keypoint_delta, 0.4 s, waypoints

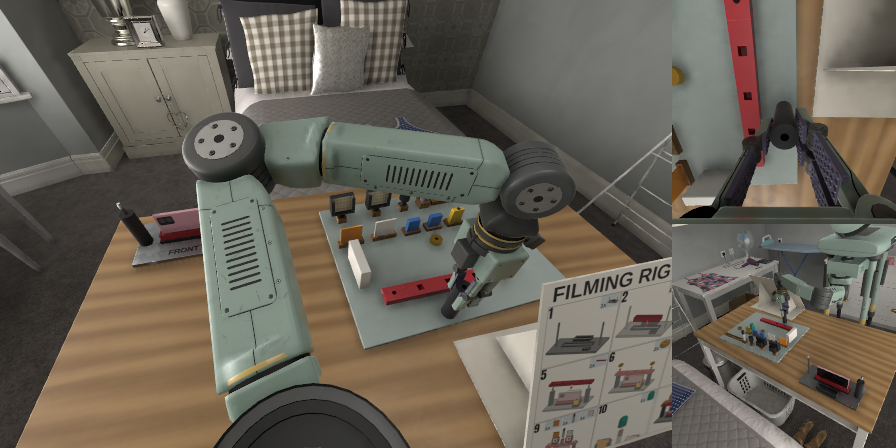R 225 441 263, 0 100 0, 21 0 -98, 27. Base. Head -12 46. Camera 531, 0 72 70, 100 0 0

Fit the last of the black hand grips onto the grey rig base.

R470456516503499491499499509 B500500500
